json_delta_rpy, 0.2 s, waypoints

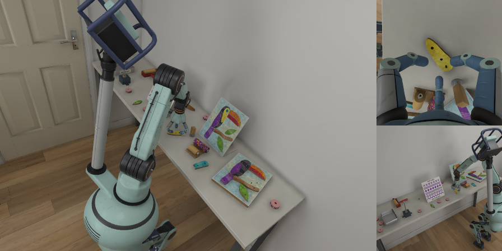R 376 162 29, -1 0 -100, 97 -25 -1, 47, tips 0 -32 133, 27 15 132, -27 16 133. Base. Camera -470 -531 981, 63 46 -63, 67 -72 15

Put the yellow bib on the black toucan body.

{"arm": {"position": {"x": 0.5, "y": -0.2, "z": -4.5}, "rotation": {"roll": 0.0, "pitch": -0.1, "yaw": 0.0}, "grip": 0.37, "thumb": {"thumb_x": 0.0, "thumb_y": -2.5, "thumb_z": 2.0}, "index": {"index_x": 3.0, "index_y": 2.0, "index_z": 3.0}, "middle": {"middle_x": -3.0, "middle_y": 2.0, "middle_z": 3.0}}, "base": {"forward": 0.0, "left": 0.1, "turn_left": 0.0}}
